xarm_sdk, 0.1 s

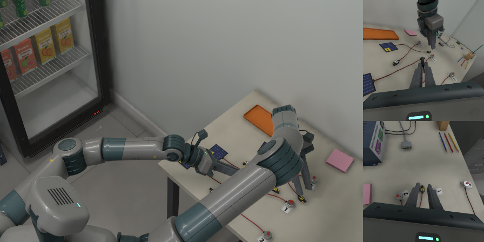R 396 -734 59, -52 -33 -79, -53 85 0, 27. L 437 -531 70, -10 -90 -42, -85 -14 51, 8. Camera -532 -294 1451, 66 -2 -75, 1 -100 3
right.set_servo_cartesian([396.5, -733.6, 59.2, -179.9, -38.0, -148.0])
right.set_gripper_position(179)
left.set_servo_cartesian([436.9, -530.5, 69.7, 129.0, -48.7, -37.6])
left.set_gripper_position(52)

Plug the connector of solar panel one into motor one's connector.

right.set_servo_cartesian([391.5, -735.6, 38.9, -179.9, -37.9, -148.0])
left.set_servo_cartesian([436.8, -530.5, 69.8, 129.0, -48.7, -37.6])
left.set_gripper_position(0)
